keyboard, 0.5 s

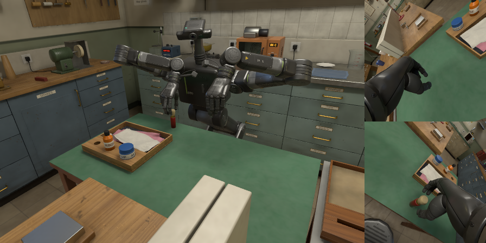R -70 460 1057, 0 100 0, -46 0 -89, 52, tips 15 13 124, 24 80 125, 6 80 125, -10 40 66, -21 39 59. L 108 378 829, 1 100 0, 57 0 82, 7, tips 15 -31 125, 15 -63 125, 7 -43 74, -10 -41 66, -22 -40 59. Base. Camera 556, -2 45 90, 100 5 0

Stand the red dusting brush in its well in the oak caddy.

R> f35 s1
